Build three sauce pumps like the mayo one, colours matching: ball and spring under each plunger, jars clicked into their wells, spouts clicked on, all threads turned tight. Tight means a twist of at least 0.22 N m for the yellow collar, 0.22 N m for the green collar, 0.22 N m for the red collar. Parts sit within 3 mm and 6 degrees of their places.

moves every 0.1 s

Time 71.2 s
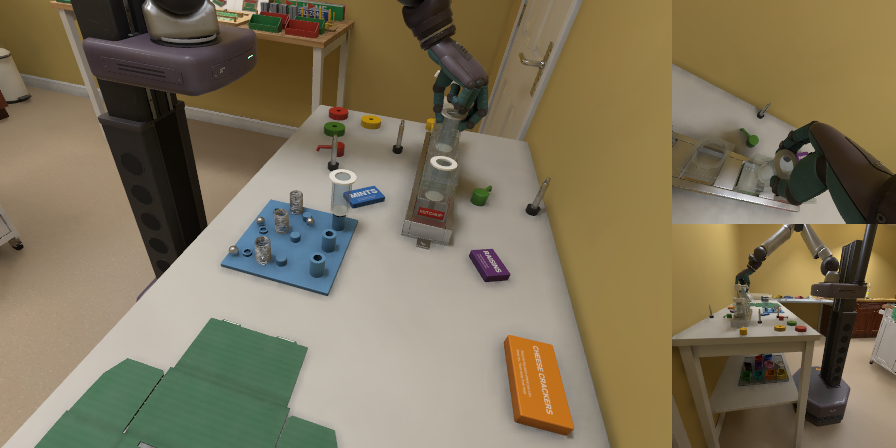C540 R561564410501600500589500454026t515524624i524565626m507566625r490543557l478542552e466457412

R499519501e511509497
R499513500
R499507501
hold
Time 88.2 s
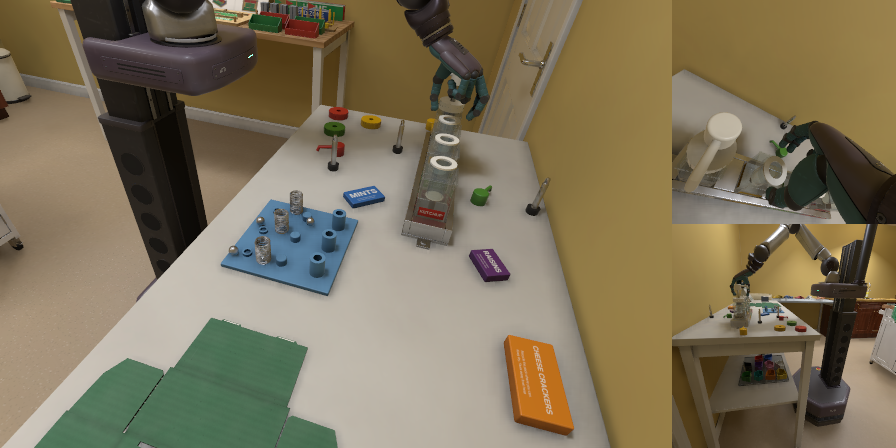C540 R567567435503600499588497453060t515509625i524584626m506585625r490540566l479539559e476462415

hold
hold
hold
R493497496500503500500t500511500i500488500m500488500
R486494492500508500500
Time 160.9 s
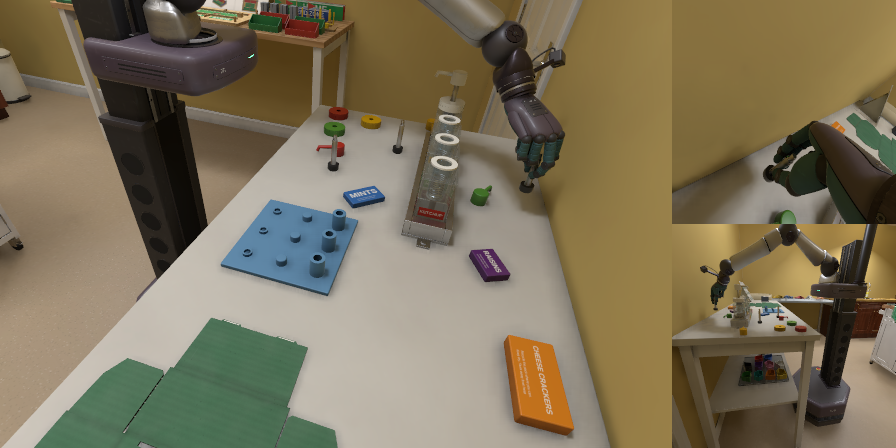C540 R601580404519598495531489405005t516535624i524555625m507555626r490541561l479540555e508492465

R440453512501495501500r499501499l500500499
R439453511500495501500t499506498
R439454510500494501500i500498499m499495498r500501498
R438456511500494500500
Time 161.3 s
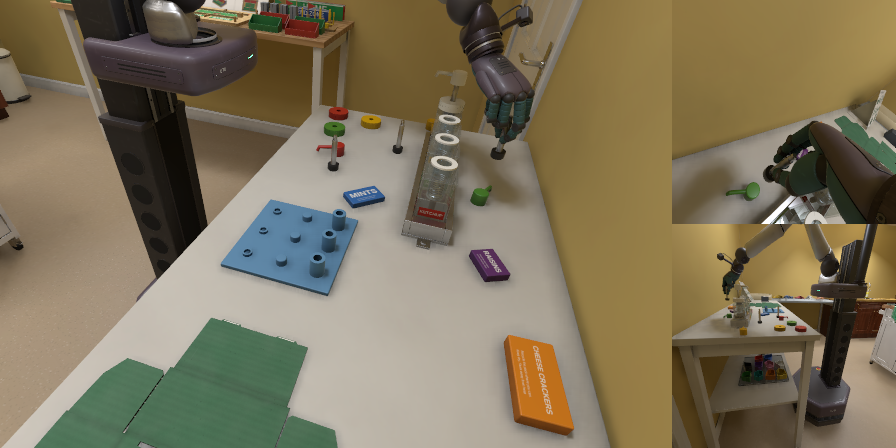C540 R582565407519598497537490408004t515535624i524554625m506555626r490542560l479540555e495470472

R437459511500494500500l500501499
R443471511501495500500
R455489508501496501500
R470503505
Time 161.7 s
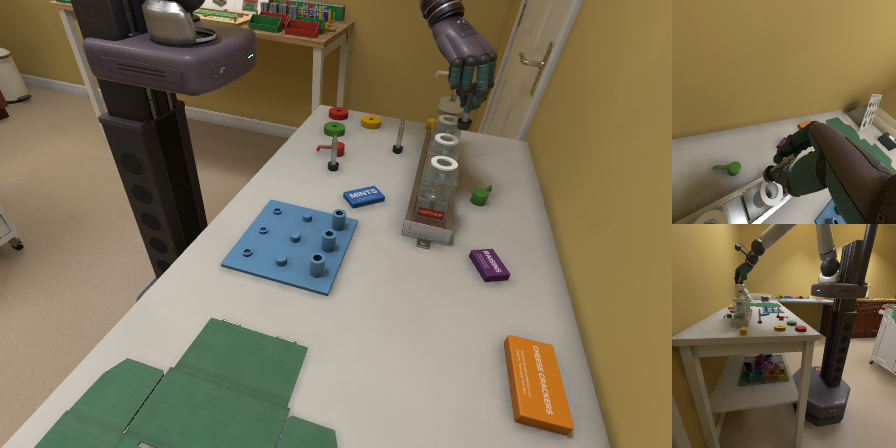C540 R564555410520598498542490410004t515535624i524554625m506555626r490542559l478541554e480456475

R484511502t499505499i500499500m500496498
R493509501500499500500l500499500
R496506499l500499501
Ri499500500r500499501
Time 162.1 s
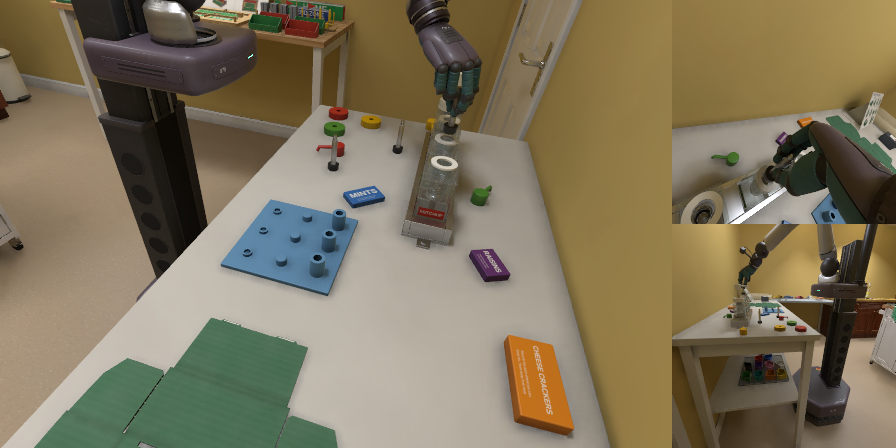C540 R560558411519598498543490410004t515535624i524554625m506555626r490542559l478540554e479456476

hold
hold
hold
R500502498503500503500
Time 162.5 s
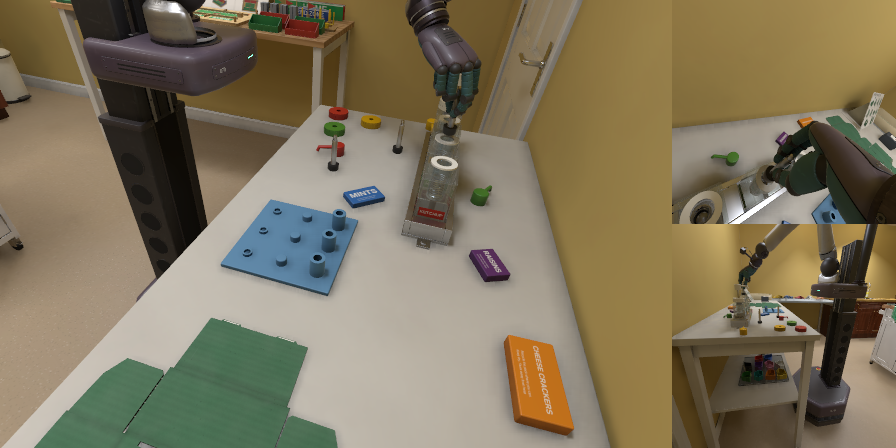C540 R560558411519598498544490411005t515535624i523555625m506555626r490541560l478540555e479456476

R501505496507500505500
R501506494509499507500
R501506493510499508500
R501504495508499506500
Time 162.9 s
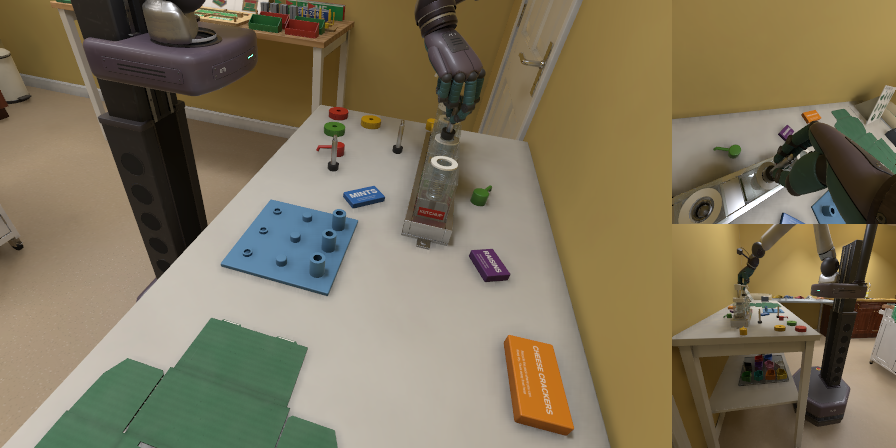C540 R560560409511599507544502410005t515535624i523555625m506555626r490541560l478540555e480454466

hold
R500500497
R500499497
R500499496
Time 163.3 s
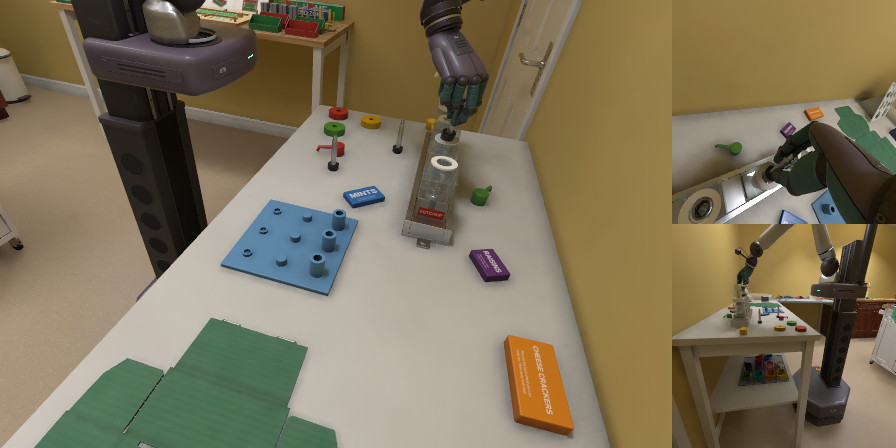C540 R561561409509599510545505411005t515535624i523555625m506555626r490541560l478540555e480454461

R499500498
R499502499
R498503500499500499500
R497504502495500498500
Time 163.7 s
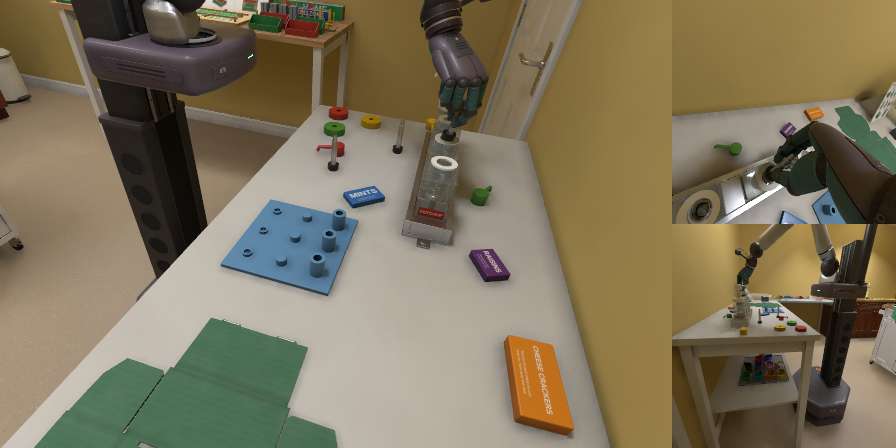C540 R561562408509599510545505411005t515535624i523555625m506555626r490541560l478540555e481454461

R496504505491501496500
R495504508488501495500
R496503509487501494500
R498506507490500495500
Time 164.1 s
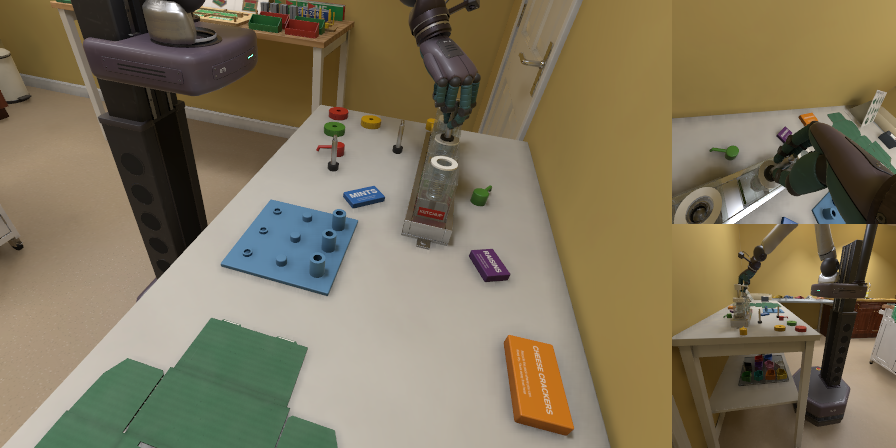C540 R560563410515599498544491410005t515535624i523555625m506555626r490541560l478540555e483458474

R500509504
R499512501
R499512499
hold
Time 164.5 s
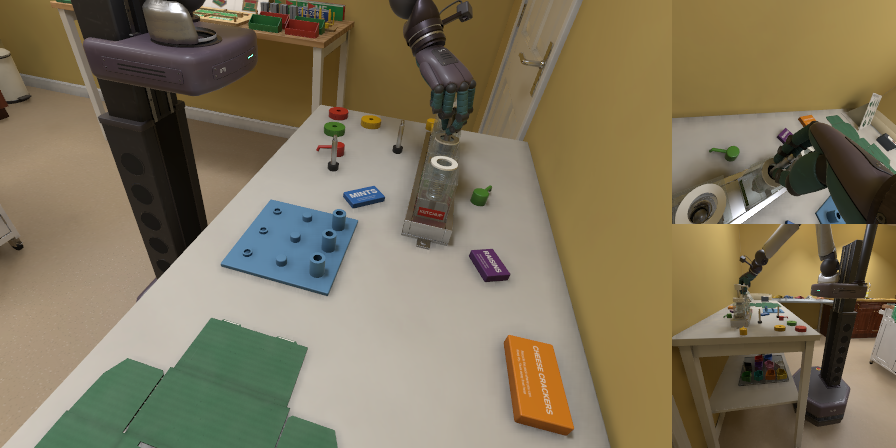C540 R560567411517598494544488411005t515535625i523555625m506555626r490541560l478540555e485463481

hold
hold
hold
Rt499502499m500498499
R499497499t501500500m500499500
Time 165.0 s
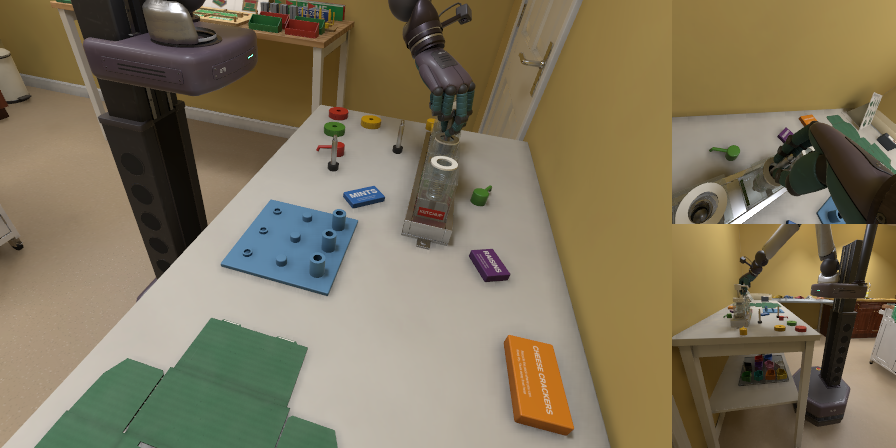C540 R560567411517598494544487411005t515535625i523555625m506555626r490541560l478540555e486463481

R499490499t500498500i500502500m500502500
R498480499t500496500i500505500m500504500
R497465500t499490500i501512500m500513499r500500501l500500501
R492456503500499501500i500511500m500512499r500500502l500500502
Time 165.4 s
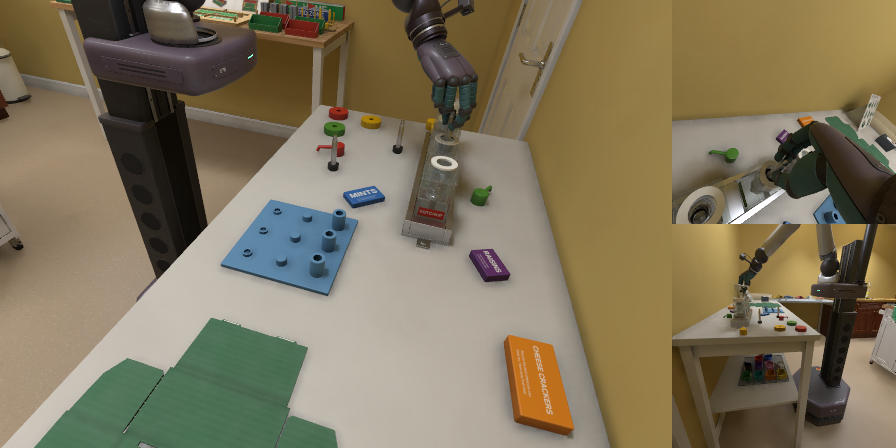C540 R560564411517598494544487411011t515532625i523558625m506558626r490541560l478540555e483460480

R477461510500494502500t500496500m500508499
R459476518500489504500m500502500r500500502l500500502
R445497523500486506500r500500502
R440513527500484507500l500500502
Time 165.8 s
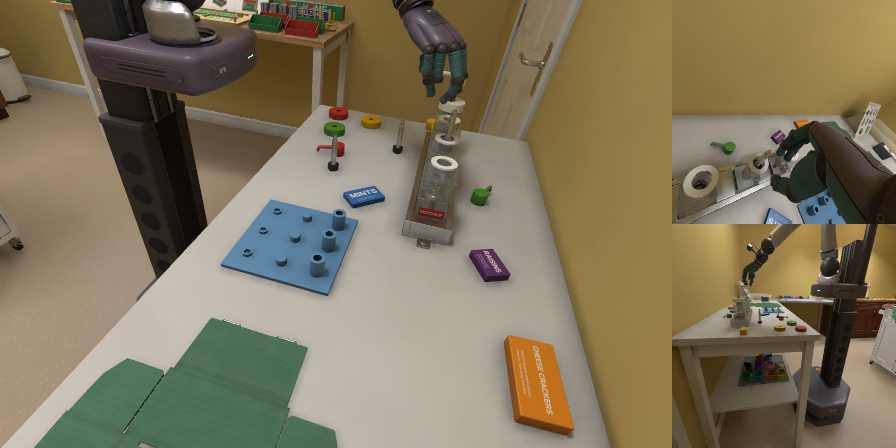C540 R550553415514599495552489415027t515526625i523568625m506568625r490541563l478540557e469450479

R439524527500483507500r500500502
R439529527501483506500l501500501
R439532527501484506500r500499502l501499501
R439532527502484506500
